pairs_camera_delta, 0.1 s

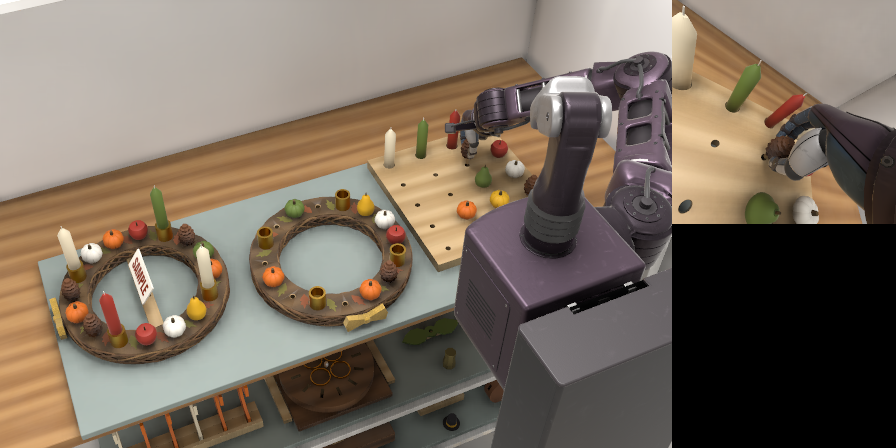R 265 -151 1714, 1 69 73, -6 -72 69, 23, tips 12 23 104, 20 59 105, 5 58 104, -8 34 51, -18 33 45. Base. Camera 2074, -1 -69 -72

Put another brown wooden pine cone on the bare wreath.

position x=-14 y=-16 z=-26 rotation rx=-0.1 ry=-1.1 rz=-1.1 grip=-15 thumb thumb_x=+3 thumb_y=+23 thumb_z=-8 index index_x=-2 index_y=-13 index_z=-4 middle middle_x=+0 middle_y=-12 middle_z=-5 ring ring_x=+0 ring_y=+0 ring_z=-2 little little_x=+0 little_y=+0 little_z=-1 | base forward=+0 left=+0 turn_left=+0.0
